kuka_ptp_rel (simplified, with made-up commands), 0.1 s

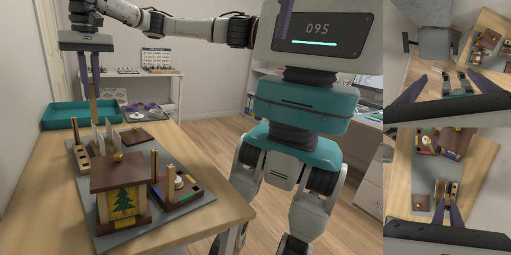R joints 89 74 -77 85 -92 101 -58, 450 -499 249, 1 -1 -100, 93 -36 1, 15. L joints 132 16 -103 79 -50 98 -120, 436 60 442, 0 0 -100, 0 -100 0, 128. Torso joints 401. Base. Camera 785 76 428, -76 -50 -40, -57 82 7

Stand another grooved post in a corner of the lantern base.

R: PTP_REL {A1 2.32, A2 -0.48, A3 -1.45, A4 4.41, A5 1.86, A6 0.67, A7 5.21}
R: GRIP(0.0)
L: PTP_REL {A1 -0.06, A2 0.08, A3 -0.04, A4 0.18, A5 -0.05, A6 -0.13, A7 0.05}
SET_torso({t1 1.0})
